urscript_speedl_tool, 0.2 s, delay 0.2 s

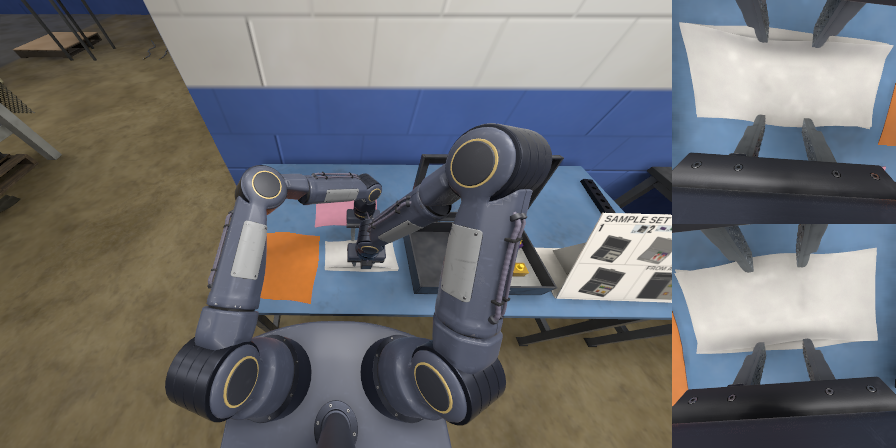R 90 698 335, 0 99 15, 100 0 -1, 45. L 90 699 437, 0 99 -15, -100 0 2, 45. Base. Head 0 54. Camera 743, 0 81 58, 100 0 0

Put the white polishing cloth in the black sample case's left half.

speedl(in_tool([0.001, 0.001, 0.033, 0.00, 0.00, 0.00]), a=5) # right
rq_move(150) # right
speedl(in_tool([0.001, 0.002, 0.032, 0.00, 0.00, 0.00]), a=5) # left
rq_move(150) # left
set_base([0.000, 0.000, 0.00])
set_head([0.00, 0.00])
